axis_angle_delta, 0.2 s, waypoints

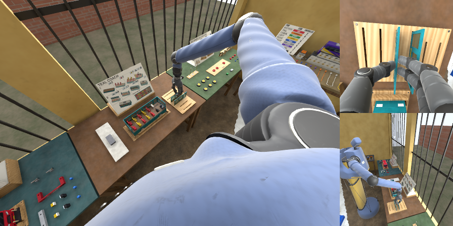R 773 -456 92, -6 -2 -100, -96 -28 6, 1, tips 0 -12 177, 15 11 179, -15 11 179. Base. Head -27 57. Camera 121 -41 915, 49 -25 -84, -46 -89 0

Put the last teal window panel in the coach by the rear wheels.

position: -0.1 0.0 0.2; rotation: -0.15 -0.33 0.93 0.5; gripper: 0.1; thumb: 0.0 0.6 -0.4; index: 0.0 -0.5 -0.3; middle: 0.0 -0.5 -0.3
base: 0.0 0.0 0.0
